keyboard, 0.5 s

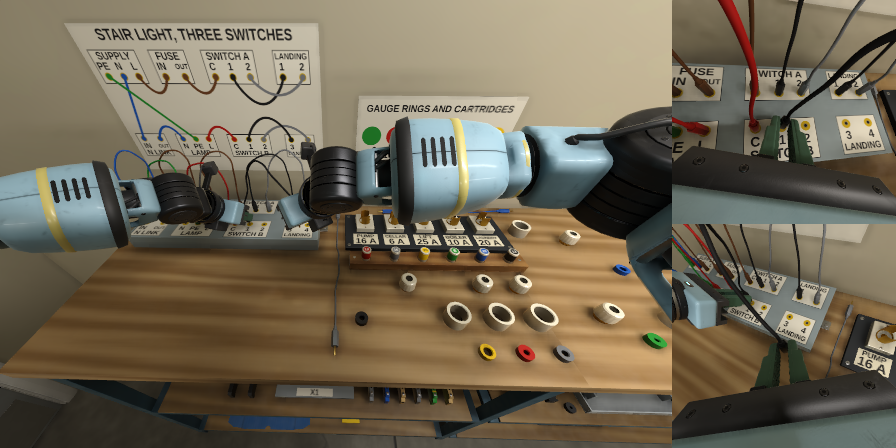R -78 317 377, -38 75 55, 83 0 56, 12. L -241 391 466, 19 74 65, 96 0 -27, 12. Base. Head 0 42. Camera 468, 0 67 74, 100 0 0

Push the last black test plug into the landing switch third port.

R> x12 L> f21 x12
